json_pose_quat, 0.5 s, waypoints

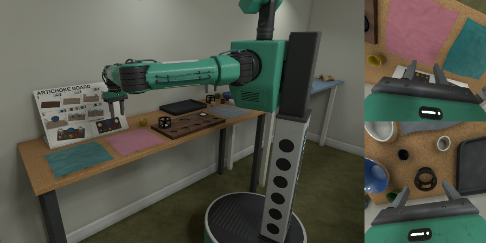R 577 -514 98, 0 0 -100, 29 96 0, 88. L 635 396 145, 0 0 -100, 15 99 0, 46. Base. Camera -270 1142 523, 53 -77 -35, -83 -56 -1
{"right": {"position": [0.577, -0.514, 0.098], "rotation": [0.002, -0.148, -0.989, 0.001], "gripper": 0.088}, "left": {"position": [0.635, 0.396, 0.145], "rotation": [0.001, 0.073, 0.997, -0.001], "gripper": 0.046}, "base": [0.000, 0.000, 0.000]}

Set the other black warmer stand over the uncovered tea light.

{"right": {"position": [0.577, -0.512, 0.054]}}
